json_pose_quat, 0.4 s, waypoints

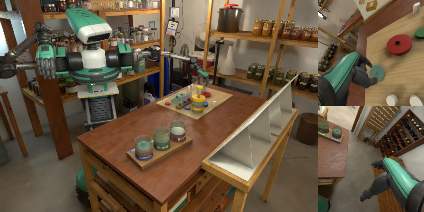R 375 -211 359, 0 0 -100, 100 0 0, 96, tips 15 -12 123, 21 106 124, 4 106 125, -13 107 122, -28 104 102. L 30 852 48, 0 0 -100, -66 -75 0, 21, tips 15 -21 124, 15 -72 125, 7 -44 74, -10 -40 66, -22 -39 60. Base. Camera 1502 -30 686, -85 28 -45, 32 95 0
{"right": {"position": [0.375, -0.211, 0.359], "rotation": [0.000, 0.707, 0.707, -0.001], "gripper": 0.096, "thumb": [0.015, -0.012, 0.123], "index": [0.021, 0.106, 0.124], "middle": [0.004, 0.106, 0.125], "ring": [-0.013, 0.107, 0.122], "little": [-0.028, 0.104, 0.102]}, "left": {"position": [0.030, 0.852, 0.048], "rotation": [0.002, -0.937, 0.350, 0.000], "gripper": 0.021, "thumb": [0.015, -0.021, 0.124], "index": [0.015, -0.072, 0.125], "middle": [0.007, -0.044, 0.074], "ring": [-0.010, -0.040, 0.066], "little": [-0.022, -0.039, 0.060]}, "base": [0.000, 0.000, 0.000]}

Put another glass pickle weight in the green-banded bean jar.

{"left": {"position": [0.030, 0.853, 0.043], "gripper": 0.011, "thumb": [0.015, -0.027, 0.124], "index": [0.015, -0.064, 0.126]}}
